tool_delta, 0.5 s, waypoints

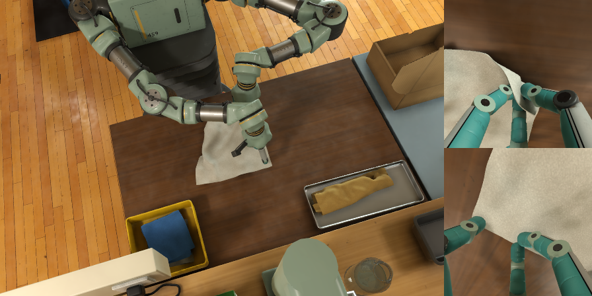R 45 1124 515, 13 99 4, -25 -1 97, 30, tips 0 -53 146, 7 4 147, -8 4 147. L -4 1117 653, -6 100 -6, 62 8 78, 0, tips 0 12 147, 5 -2 149, -5 -1 148. Base. Camera 1953, -7 91 42, 100 7 0

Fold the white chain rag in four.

R501499515501501501499t500500500i501501500m501500500 L500499500500500500534t500476486i467518471m533517473 B500500500
